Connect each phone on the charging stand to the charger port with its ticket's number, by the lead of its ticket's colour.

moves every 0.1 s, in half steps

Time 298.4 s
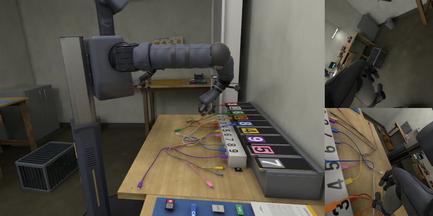C517 R553587502493598517408500460008t517530606i518564608m506543574r490540566l479539560e551510443 L465573632487598485574500433006t518468607i518438608m507456574r490460566l479461559e418496635

R451512520500564500500
R450512521502564501500
R450514521502566501500
R450512521503566499500
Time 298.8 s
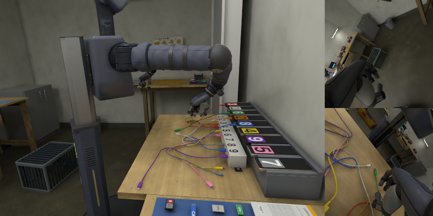C517 R543590507501598518400500509008t518530606i518564608m506543574r490540566l479539560e549512432 L465573632487598485574500433006t518468607i518438608m507456574r490460566l479461559e418496635

R450512521501564498500
R450512521500564500500
R451514520500564500500
R454512519501560498500
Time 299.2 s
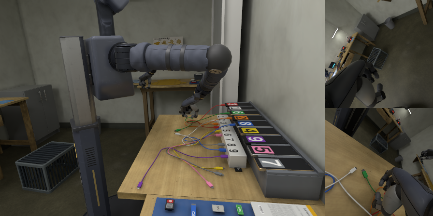C517 R533593511509598515413501549008t517530606i518564608m506543574r490540566l479539560e546512424 L465573632487598485574500433006t518468607i518438608m507456574r490460566l479461559e418496635

R458512519503556499500
R467514515503550499500
R476516509502542501500e500500500 Le500502500
R487516506502532501500e495524492
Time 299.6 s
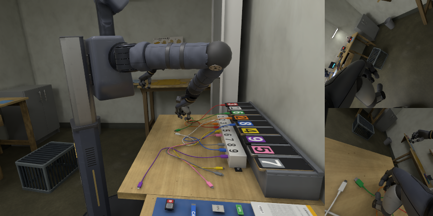C517 R526596515515598511439500579008t518530606i518564608m506543574r490540566l479539560e546509423 L465573632487598485574500433006t518468607i518438608m507456574r490460566l479461559e418496635

R493516503502524501500e493534489
R500510500500514500500
hold
R500500500
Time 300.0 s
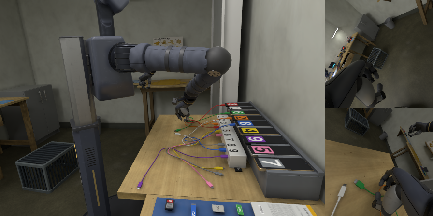C517 R526598515516598510446500584008t518530606i518564608m506543574r490540566l479539560e545514422 L465573632487598485574500433006t518468607i518438608m507456574r490460566l479461559e418496635

hold
R498502499
R493510496
R485524491e494526494
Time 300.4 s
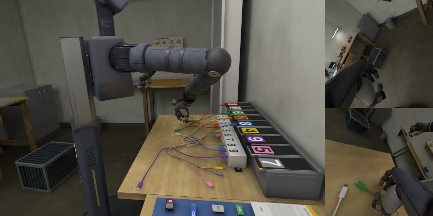C517 R525600514516598510446500584008t517530606i518564608m506543574r490540566l479539560e545514422 L465573632487598485574500433006t518468607i518438608m507456574r490460566l479461559e418496635

R481544489e491544492
R484554488
R491544492
R498524499500502500500
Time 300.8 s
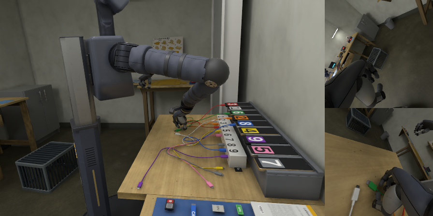C517 R522609512516598510446500584008t518530606i518564608m506543574r490540566l479539560e544522421 L465573632487598485574500433006t518468607i518438608m507456574r490460566l479461559e418496635

R499508502
hold
R500500500
Rt500504500i501496500
Rt500505500i501495500
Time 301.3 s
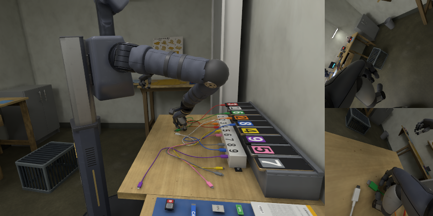C517 R522610513516598510447500585007t518531606i518563608m506543574r490540566l479539560e543523421 L465573632487598485574500433006t518468607i518438608m507456574r490460566l479461559e418496635

Ri501495500
Ri500495500
Rt500501500i500495500
Rt500501500i500495500
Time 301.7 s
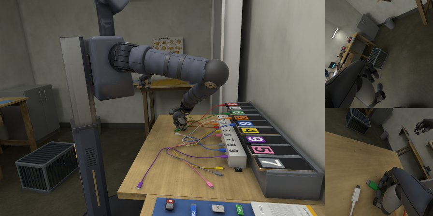C517 R522610513516598510447500585000t517535607i519556608m506543574r490540566l479539560e543523421 L465573632487598485574500433006t518468607i518438608m507456574r490460566l479461559e418496635

Rt500502500i501495500
Rt500503500
Rt500503500
Rt500501500
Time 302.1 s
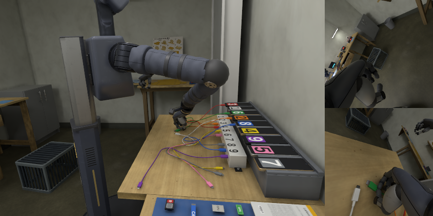C517 R522610513516598510447500585000t517537607i519552608m506543574r490540566l479539560e543523421 L465573632487598485574500433006t518468607i518438608m507456574r490460566l479461559e418496635

Rt501503498i501495497m500500499r500500499l500500499
Rm500500498r500500498l500501498
Rt500504498r500500497
Rt500505497i500494497m500500497l500500498
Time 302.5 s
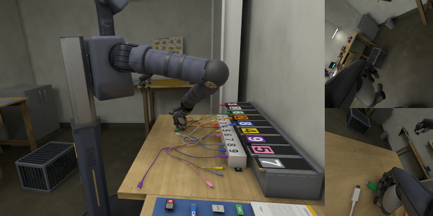C517 R522610513516598510447500585000t518538607i520552608m506543572r490540564l479540558e543523421 L465573632487598485574500433006t518468607i518438608m507456574r490460566l479461559e418496635

Rt500506497i500494496r500500497l500500498
Ri501493496m500500497r500501498l500500498
Rt501507496i502493495m500501498r500501498l500501498
hold
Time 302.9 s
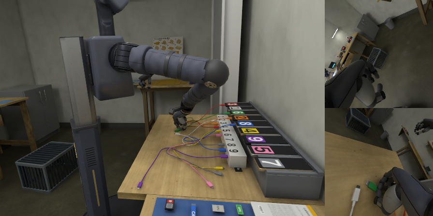C517 R522610513516598510447500585000t517538607i520551608m506544569r490541562l478540556e543523421 L465573632487598485574500433006t518468607i518438608m507456574r490460566l479461559e418496635

Rt501509495i500492494m500500499r500501498
Ri498492495m500500499l501500499
Rt502510494m500500498r500501498
Ri499491494l500500498
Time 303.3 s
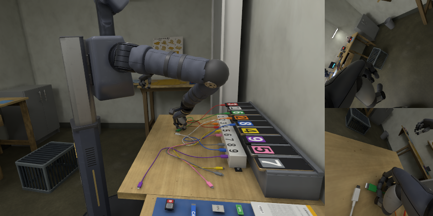C517 R522610513516598510447500585000t516538606i520551608m506544567r490541560l479540554e543523421 L465573632487598485574500433006t518468607i518438608m507456574r490460566l479461559e418496635

Rt503511494i502490494m500500498r499501498
hold
R500496500t504513493i502489492l500501499
R500480500
